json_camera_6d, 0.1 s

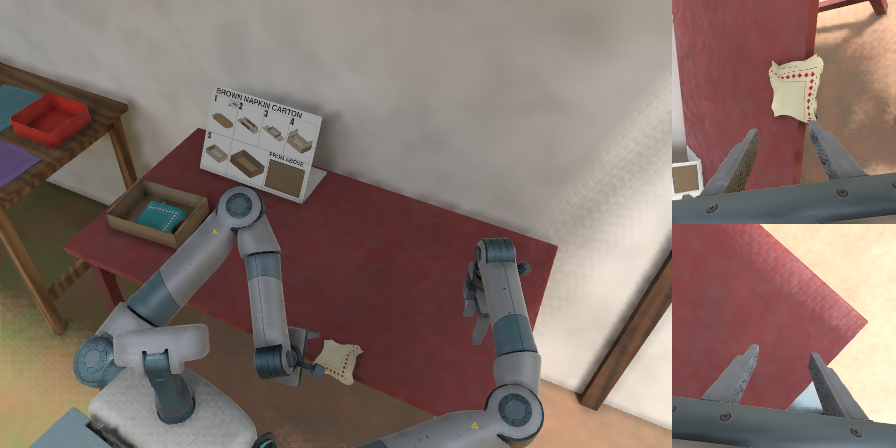R 334 250 1432, -3 71 70, 7 70 -71, 71. L -63 322 1489, 27 12 96, -15 99 -8, 70. Base. Camera 2158, 2 -71 -70
{"right": {"position": [0.334, 0.250, 1.432], "rotation": [0.997, -0.032, 0.070, 0.073, 0.701, -0.709], "gripper": 0.071}, "left": {"position": [-0.063, 0.322, 1.489], "rotation": [0.952, 0.120, -0.281, -0.149, 0.985, -0.084], "gripper": 0.070}, "base": [0.000, 0.000, 0.000]}

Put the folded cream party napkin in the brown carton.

{"right": {"position": [0.334, 0.249, 1.432], "rotation": [0.997, -0.035, 0.072, 0.076, 0.698, -0.712], "gripper": 0.071}, "left": {"position": [-0.044, 0.345, 1.493], "rotation": [0.932, 0.203, -0.299, -0.199, 0.979, 0.046], "gripper": 0.070}, "base": [0.000, 0.000, 0.000]}
